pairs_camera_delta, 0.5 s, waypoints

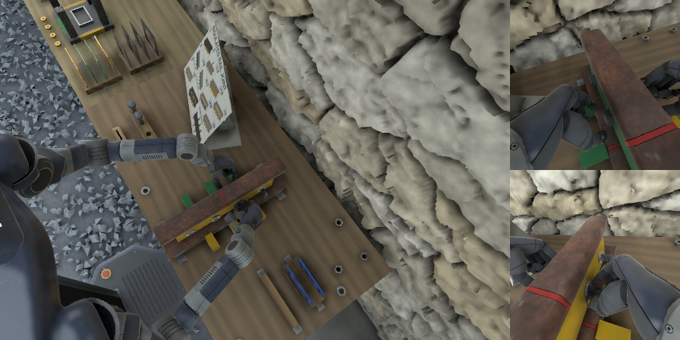R -50 126 1249, -44 -27 86, 83 -49 27, 9, tips 14 30 124, 15 64 125, 6 43 72, -10 40 64, -22 40 59. L -103 46 1277, 6 77 64, -80 41 -43, 25, tips 15 -19 124, 15 -74 125, 6 -43 74, -10 -40 66, -22 -39 59. Base. Camera 1286, 7 -40 -91

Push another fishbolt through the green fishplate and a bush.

R: position x=-25 y=+29 z=-32 grip=+2 thumb thumb_x=+1 thumb_y=-1 thumb_z=+0 index index_x=+0 index_y=+1 index_z=+0 middle middle_x=+0 middle_y=+0 middle_z=+2 ring ring_x=+0 ring_y=+0 ring_z=+2 little little_x=+1 little_y=-1 little_z=+1 | L: position x=-55 y=-48 z=+6 rotation rx=+12.0 ry=-5.5 rz=+4.6 grip=-5 thumb thumb_x=+0 thumb_y=-3 thumb_z=+0 index index_x=-1 index_y=+2 index_z=+0 middle middle_x=+0 middle_y=+0 middle_z=+0 ring ring_x=+0 ring_y=+0 ring_z=+0 little little_x=+0 little_y=+0 little_z=+0 | base forward=+0 left=+0 turn_left=+0.0
